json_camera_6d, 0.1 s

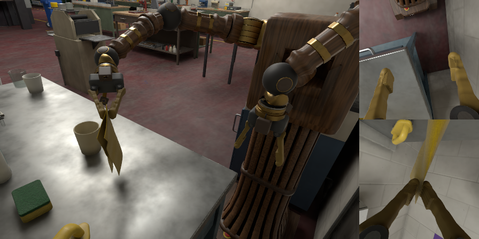R -176 -17 523, 21 79 -57, 97 -9 23, 3. L 216 88 586, -4 85 52, 80 34 -49, 100. Camera 1335, 4 -85 -52
{"right": {"position": [-0.176, -0.017, 0.523], "rotation": [-0.127, 0.603, 0.788, 0.970, -0.090, 0.226], "gripper": 0.003}, "left": {"position": [0.216, 0.088, 0.586], "rotation": [0.595, -0.401, 0.697, 0.803, 0.335, -0.493], "gripper": 0.100}}

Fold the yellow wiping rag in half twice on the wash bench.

{"right": {"position": [-0.178, -0.018, 0.523], "rotation": [-0.125, 0.605, 0.786, 0.972, -0.085, 0.221], "gripper": 0.005}, "left": {"position": [0.216, 0.088, 0.586], "rotation": [0.595, -0.401, 0.697, 0.803, 0.335, -0.493], "gripper": 0.100}}
